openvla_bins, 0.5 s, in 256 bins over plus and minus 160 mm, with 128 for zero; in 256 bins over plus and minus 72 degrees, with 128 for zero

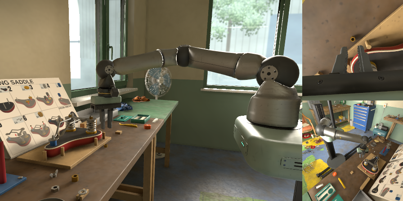R -181 101 783, -3 99 14, -79 6 -61, 19. Base. Camera 313, 3 -99 -15

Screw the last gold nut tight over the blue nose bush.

128 148 130 128 119 127 43 128 128 128
